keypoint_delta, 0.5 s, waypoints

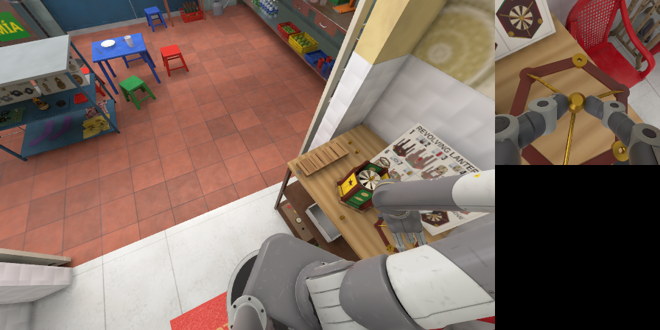R 594 744 167, 64 75 -17, -17 -7 -98, 14, tips 0 -21 176, 30 110 169, 0 16 178, -30 114 166. Base. Camera 924, 0 86 51, 100 1 0

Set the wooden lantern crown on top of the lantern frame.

R491397525489505537507507563t500512496i500499500m500481492r500485509 B500500500
